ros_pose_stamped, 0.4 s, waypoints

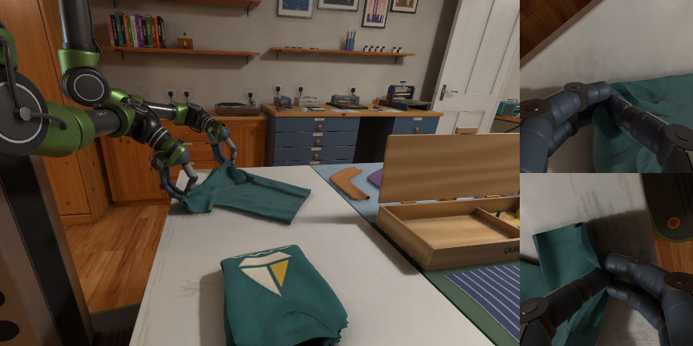R 281 9 41, 19 -7 -98, -92 32 -21, 0, tips 0 -6 143, 12 7 145, -12 7 145. L 457 228 40, 35 -36 -86, 60 -63 50, 0, tips 0 5 142, 12 -5 144, -12 -12 146. Base. Camera 283 -655 362, 29 88 -37, 95 -30 3
right_pose: {position: {x: 0.2806, y: 0.0086, z: 0.0411}, orientation: {x: -0.575, y: 0.812, z: -0.086, w: 0.058}}
right_gripper: {position: 0.0000}
right_thumb: {thumb_x: 0.0000, thumb_y: -0.0060, thumb_z: 0.1433}
right_index: {index_x: 0.0115, index_y: 0.0070, index_z: 0.1450}
right_middle: {middle_x: -0.0115, middle_y: 0.0066, middle_z: 0.1452}
left_pose: {position: {x: 0.4565, y: 0.2276, z: 0.0401}, orientation: {x: 0.896, y: 0.359, z: 0.097, w: 0.241}}
left_gripper: {position: 0.0000}
left_thumb: {thumb_x: 0.0000, thumb_y: 0.0050, thumb_z: 0.1423}
left_index: {index_x: 0.0115, index_y: -0.0051, index_z: 0.1443}
left_middle: {middle_x: -0.0115, middle_y: -0.0120, middle_z: 0.1456}
base: {forward: 0.0000, left: 0.0000, turn_left: 0.000}

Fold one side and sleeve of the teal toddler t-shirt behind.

right_pose: {position: {x: 0.2777, y: 0.0106, z: 0.0341}, orientation: {x: -0.556, y: 0.819, z: -0.121, w: 0.079}}
right_thumb: {thumb_x: 0.0000, thumb_y: 0.0015, thumb_z: 0.1398}
right_index: {index_x: 0.0115, index_y: -0.0002, index_z: 0.1421}
right_middle: {middle_x: -0.0115, middle_y: -0.0004, middle_z: 0.1427}
left_pose: {position: {x: 0.4543, y: 0.2310, z: 0.0368}, orientation: {x: 0.885, y: 0.359, z: 0.110, w: 0.275}}
left_thumb: {thumb_x: 0.0000, thumb_y: -0.0017, thumb_z: 0.1393}
left_index: {index_x: 0.0115, index_y: -0.0021, index_z: 0.1423}
left_middle: {middle_x: -0.0115, middle_y: -0.0043, middle_z: 0.1426}
